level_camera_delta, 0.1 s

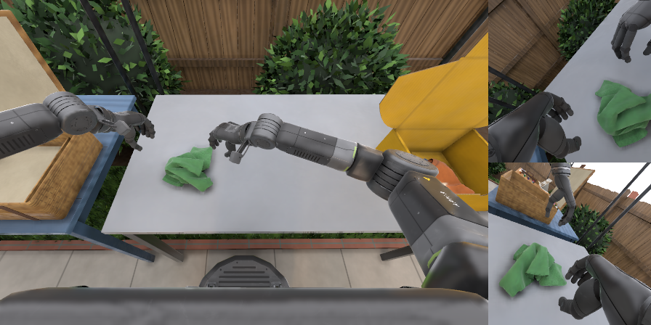R -78 519 411, -23 97 12, -79 -26 56, 35, tips 15 22 124, 21 72 125, 4 72 125, -13 73 121, -27 75 109. L -322 479 415, 0 100 0, -34 0 -94, 42, tips 15 -18 124, 21 -75 126, 4 -75 125, -12 -75 122, -27 -77 110. Base. Head 0 54. Camera 631, 0 82 57, 100 0 0

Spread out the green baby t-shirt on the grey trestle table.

R491508499505488506499t500500500m500500500r500500500l500500500 L500500500500500500501t500500500i500500500m500500500r500500500l500500500 B500500500 E500499
